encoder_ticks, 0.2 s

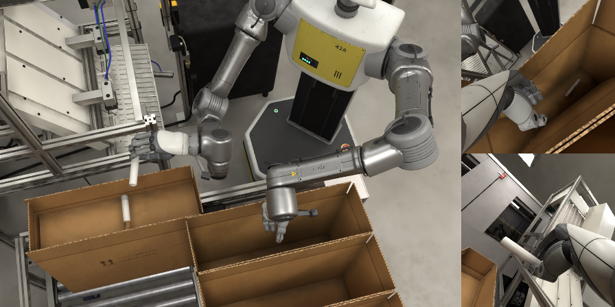R joints 46 13 -21 91 -63 -95 55, 717 -292 1131, 46 -70 -55, 30 -46 84, 16, tips 16 32 134, 24 64 135, 7 64 135, -11 63 132. L joints 116 42 -118 94 129 -57 -88, 663 146 984, 41 31 -86, 66 55 52, 31, tips 15 -27 134, 25 -74 136, 6 -74 136, -12 -75 131. Torso joints 686. Camera 1050 198 2368, -35 -20 -91, -52 85 1
2572,2191,1808,3086,1330,969,2675,16,16,32,134,24,64,135,7,64,135,-11,63,132,3366,2528,709,3123,3520,1400,1045,31,15,-27,134,25,-74,136,6,-74,136,-12,-75,131,686

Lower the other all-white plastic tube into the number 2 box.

2551,2195,1761,3120,1256,942,2670,1,15,46,130,24,57,132,7,61,134,-11,59,130,3443,2549,689,3197,3485,1450,1125,41,14,-22,134,25,-79,136,6,-80,136,-12,-81,131,686
